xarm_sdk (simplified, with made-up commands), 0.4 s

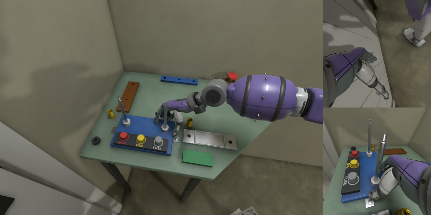R 449 -115 836, -24 36 -90, 82 57 0, 44, tips 15 6 124, 15 88 125, 6 43 72, -10 40 64. L -34 331 403, -62 17 -76, -78 -7 62, 96, tips 15 12 123, 21 -106 124, 4 -106 125, -13 -107 122. Base. Head -16 50. Camera 161 -21 1307, 62 -17 -77, -27 -96 0
right.set_servo_cartesian([449.5, -115.4, 835.7, 179.7, -25.6, 125.2])
right.set_gripper_position(393)
right.move_thumb(15.0, 6.1, 124.1)
right.move_index(15.0, 88.0, 125.3)
right.move_middle(6.0, 43.1, 72.0)
right.move_ring(-9.9, 40.5, 63.8)
left.set_servo_cartesian([-34.4, 331.0, 403.5, 141.0, 10.3, -93.1])
left.set_gripper_position(850)
left.move_thumb(15.1, 12.0, 123.1)
left.move_index(21.1, -105.7, 124.2)
left.move_middle(4.0, -106.2, 125.3)
left.move_ring(-12.5, -106.9, 121.6)
base.move(0.0, 0.0, 0.0)
head.move(-15.5, 50.0)

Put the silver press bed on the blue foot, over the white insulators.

right.set_servo_cartesian([449.4, -115.3, 838.2, 179.7, -25.6, 125.2])
right.set_gripper_position(435)
right.move_thumb(15.1, 2.9, 124.0)
right.move_index(15.1, 90.5, 125.2)
right.move_middle(6.1, 43.2, 74.4)
right.move_ring(-9.9, 40.3, 65.4)
left.set_servo_cartesian([-34.4, 330.8, 403.6, 141.0, 10.3, -93.1])
base.move(0.1, 0.0, 0.0)
